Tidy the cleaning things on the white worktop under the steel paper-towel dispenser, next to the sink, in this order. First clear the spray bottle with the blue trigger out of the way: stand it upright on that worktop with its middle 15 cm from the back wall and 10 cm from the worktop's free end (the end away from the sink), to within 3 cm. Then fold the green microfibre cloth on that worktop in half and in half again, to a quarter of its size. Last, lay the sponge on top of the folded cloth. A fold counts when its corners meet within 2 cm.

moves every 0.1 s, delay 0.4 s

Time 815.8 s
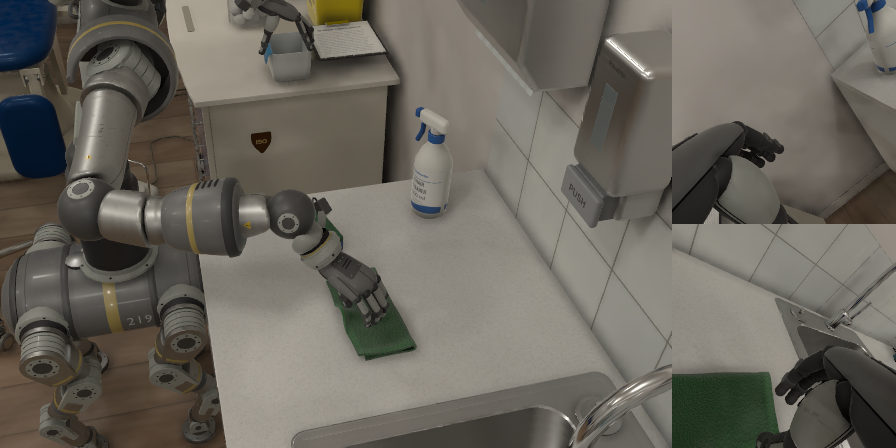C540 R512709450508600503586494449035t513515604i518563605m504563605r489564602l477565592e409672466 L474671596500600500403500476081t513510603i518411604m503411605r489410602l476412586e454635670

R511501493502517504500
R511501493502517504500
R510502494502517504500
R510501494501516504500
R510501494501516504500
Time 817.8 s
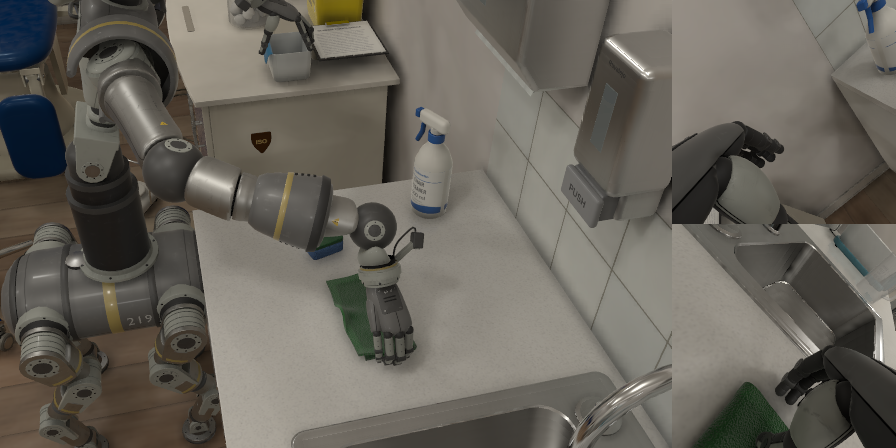C540 R524723443496600509533510406035t513515604i518563605m504563605r489564602l477565592e440660474 L474671596500600500403500476081t513510603i518411604m503411605r489410602l476412586e454635670

hold
hold
R500503500
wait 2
R500504500i500501500
hold
Rt500501500
Ri500501501
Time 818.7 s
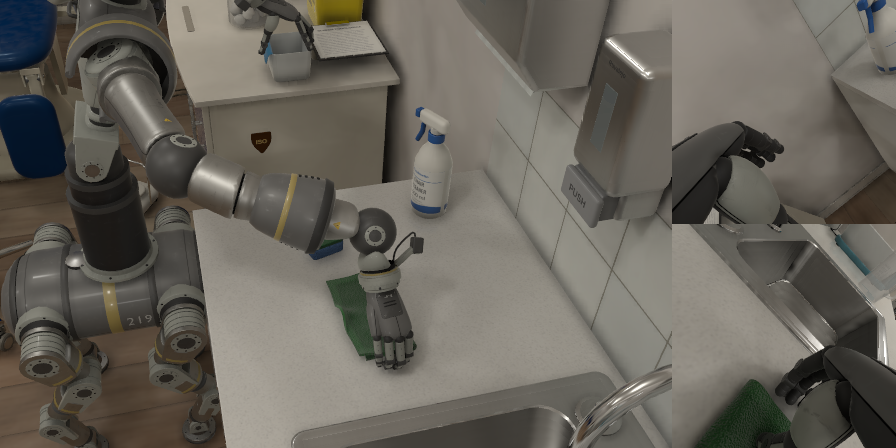C540 R524725443497600509533509406035t512515604i517562605m504563605r489564602l477565592e441659474 L474671596500600500403500476081t513510603i518411604m503411605r489410602l476412586e454635670

hold
Ri500502501m499500500
hold
Rm500500501
Rm501500500
Rt501501501
Rt501504500i500497500m500496500r500497500l500497500
Rt501505500i500495500m500495500r500496500l500496500
Rt500506500i500494500m500495500r500496500l500496500
Rt500505500m500495500r500496500l500495500
Rt500505500i500493500m500495500r500496500l500495500
R499504500t500506500i500494500m500495500r500496500l500495500
Rt501506500i500493500m500495500r500496500l500495500
Rt501507500i500493500m500495500r500496500l500494500
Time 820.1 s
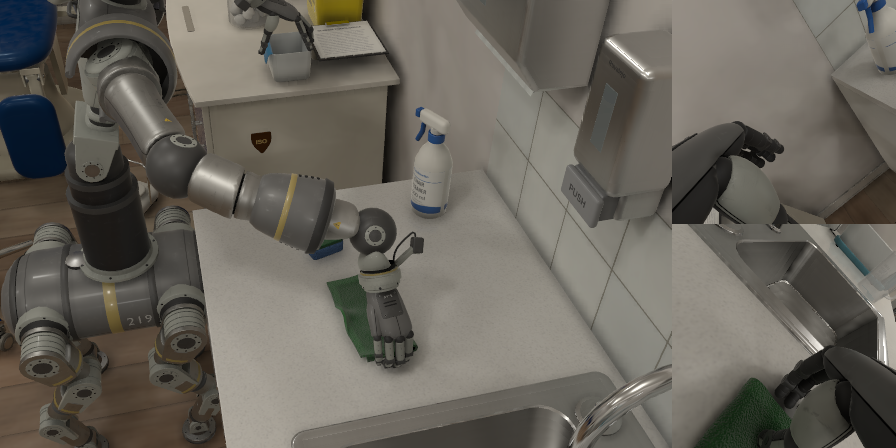C540 R524724443497600509533509406027t512519605i517559606m504558605r489560602l477561592e441659474 L474671596500600500403500476081t513510603i518411604m503411605r489410602l476412586e454635670

R499503499t501503500i500493500m500495500r500496500l500494500
Rt500502499i500493499m500495500r500496500l500494500
Ri500492499m500494500r500496500l501494500
Ri500493499m500494500r500496500l501494500
Rm500494500r500496500l500494500
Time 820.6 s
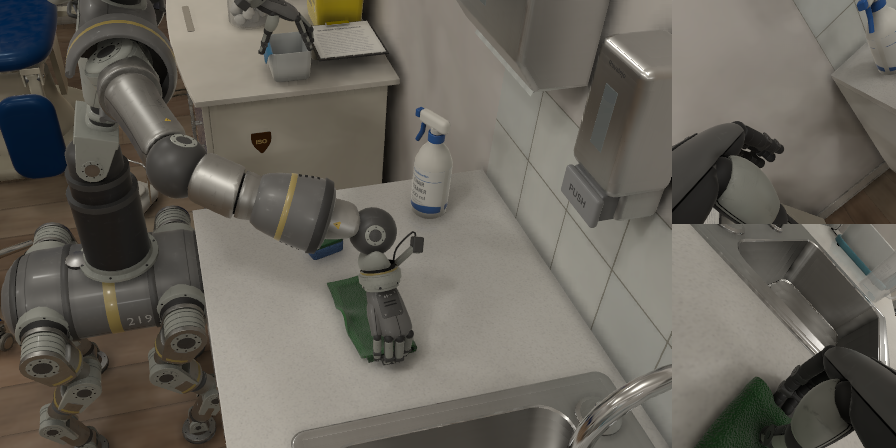C540 R524724443497600509534510406016t512522606i517550606m503550606r489553602l476553592e441659474 L474671597500600500403500476081t513510603i518411604m503411605r489410602l476412586e454634670

Ri500495499m500494500r500495500l500494500
Rt501510498m500498498r500494500
R499504499t502525492i499489495m500495496r500492500
Rt504537484i498483491m501492494
Rt505538481i498481490m501491495
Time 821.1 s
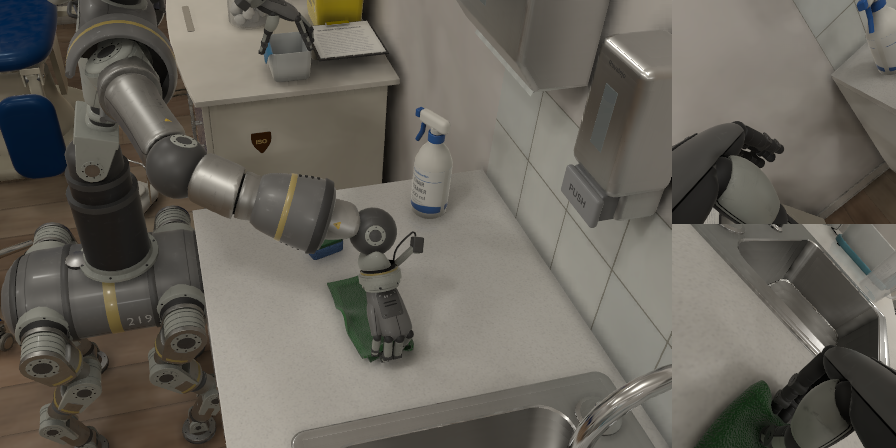C540 R524725443497599509534510406008t512521605i517541605m503542606r489547602l476543592e441659474 L474671596500600500403500476081t513510603i518411604m503411605r489410602l476412586e454634670

Ri497480489m502490495
Rt505536481i497479488m502489495
Rt505537480i497479488
Rm501488494
Rt505538480
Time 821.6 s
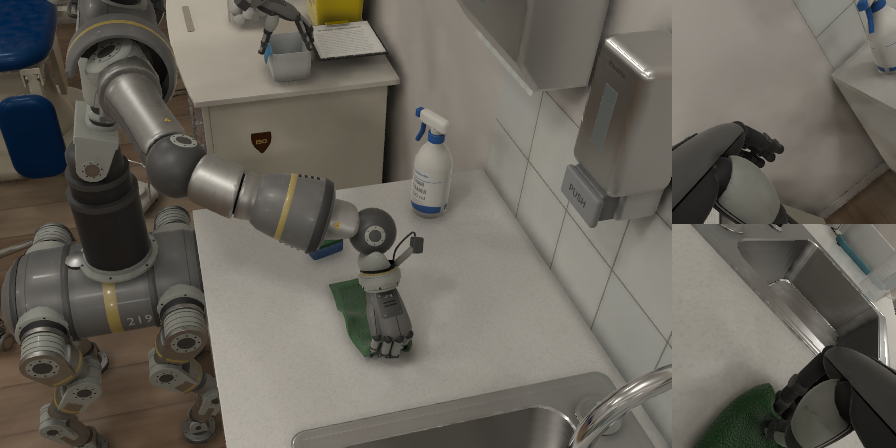C540 R524725443497600509534510406001t512527604i518540605m503540605r489539602l477540592e441659474 L474671596500600500403500476081t513510603i518411604m503411605r489410602l476412586e454634670

R499497501499500500500
R498486504496500499500m501488493
R497477509494500498500
R495472516492500497500
R493474522491500497500
R492479526492500497500
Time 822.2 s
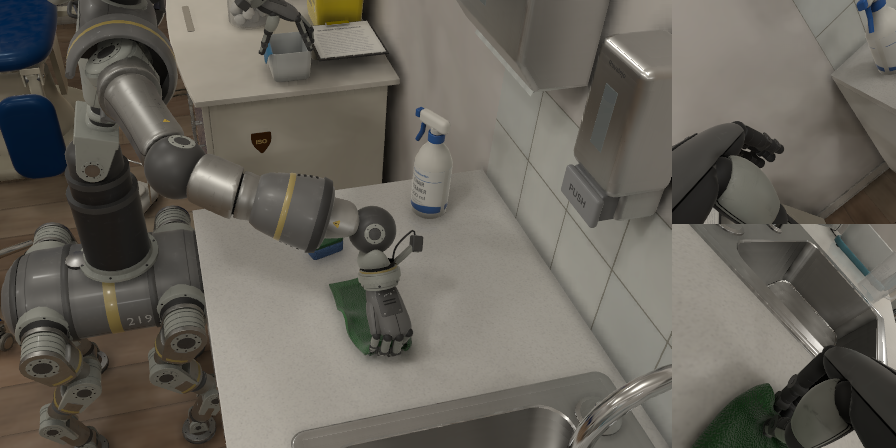C540 R524722443497600507534507406000t513527604i518541605m504540606r489539602l477540592e439659473 L474671596499600500403499476081t513510603i518411604m503411605r489410602l476412586e454635670

R491485530492500497500
R490490532492500498500
R489497533492500498500
R489503533492500497500
R490511531492501497500
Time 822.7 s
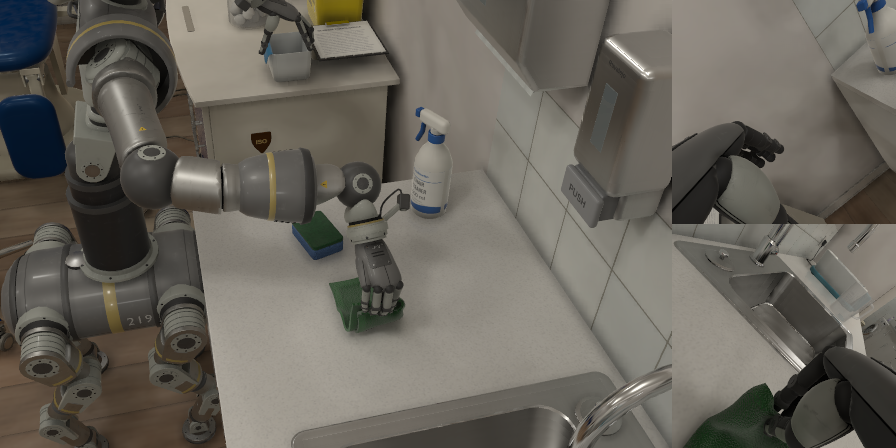C540 R520709456504600491534490406000t512528604i518541605m503540606r489539602l477540592e431662470 L474671596500600500403500476081t513510603i518411604m503411605r489410602l476412586e454634670

R491519528491501497500
R494522522491500497500
R496522513493499498500i496477487
R498517506495500499500
R499508502
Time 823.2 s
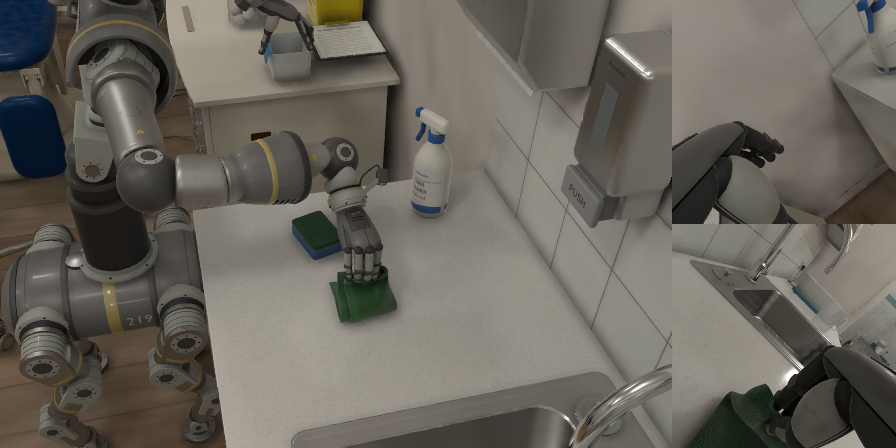C540 R514712472509596475532473409000t512528604i518541605m503540606r489539602l477540592e432662470 L474671596500600500403500476081t513510603i518411604m503411605r489410602l476412586e454634670

R500502500500500500500
Rt506537479
hold
hold
R499499501
